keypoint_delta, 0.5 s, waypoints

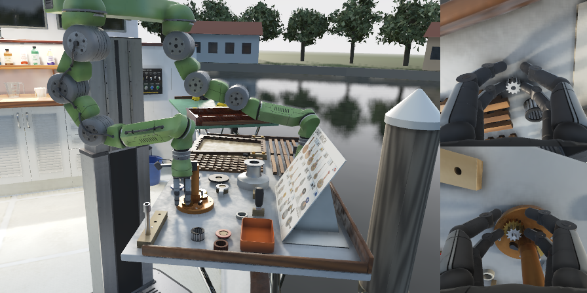R -121 508 1092, 0 100 0, -16 0 99, 34, tips 18 -25 146, 18 25 147, -18 25 146, -18 -25 147. L 367 534 1387, 0 100 1, -40 0 -92, 19, tips 18 17 147, 18 -18 147, -18 -19 147, -18 19 147. Base. Camera 549, 1 28 96, 100 -2 0

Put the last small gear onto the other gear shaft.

R477437429534500519526497509t500500500i500500500m500501500r500499500 L500500500507501517492501483t500489497i500514495m500512496r500488496 B500500500
